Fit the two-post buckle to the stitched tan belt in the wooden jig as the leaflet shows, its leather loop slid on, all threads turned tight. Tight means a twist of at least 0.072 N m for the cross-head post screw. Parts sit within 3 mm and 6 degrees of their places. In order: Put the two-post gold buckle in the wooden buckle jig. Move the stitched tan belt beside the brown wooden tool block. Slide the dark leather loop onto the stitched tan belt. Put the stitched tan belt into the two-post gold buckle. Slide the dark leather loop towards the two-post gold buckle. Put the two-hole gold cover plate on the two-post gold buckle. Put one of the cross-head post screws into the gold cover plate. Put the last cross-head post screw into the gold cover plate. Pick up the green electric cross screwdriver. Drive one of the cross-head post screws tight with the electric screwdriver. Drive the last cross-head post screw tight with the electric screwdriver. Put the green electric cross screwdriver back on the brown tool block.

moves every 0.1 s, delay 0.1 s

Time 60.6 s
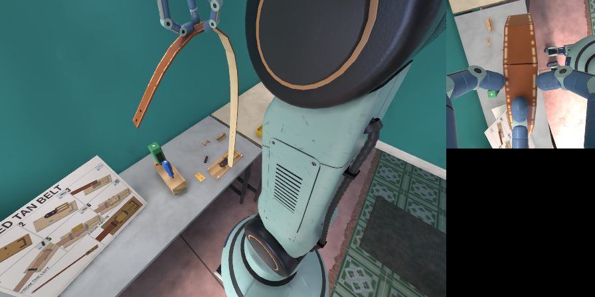C550 R489527358520597516501516401028t500473633i523514634m489505627e522506286 E453550

R513499490494523511500
R509499490496523510500
R506498490497523510500
R502498488498524509500
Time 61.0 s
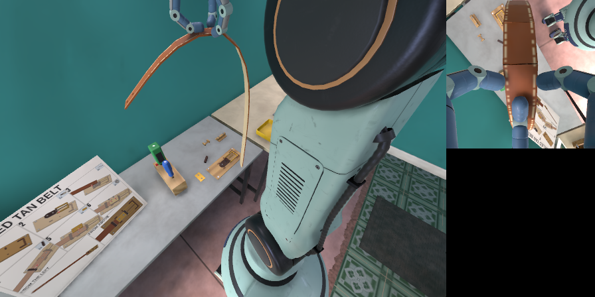C550 R493527352505600504461506408028t500473633i523514634m490505628e525505283 E453550

R498499486499524508500
R494499485499525507500
R491498485500525506500
R487499484500524504500
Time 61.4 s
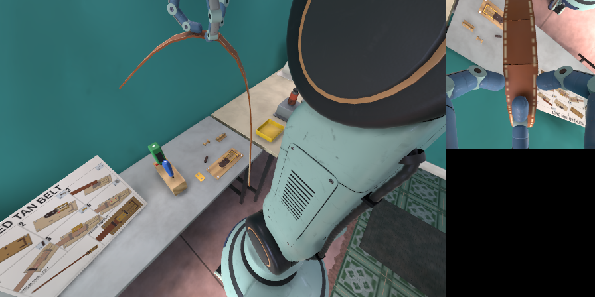C550 R490526347497600503433500426028t500473633i523514634m490505628e527504278 E453550

R484500482500524503500
R481500481500524503500m500499499
R479500480500523502500
R476500479500523501500
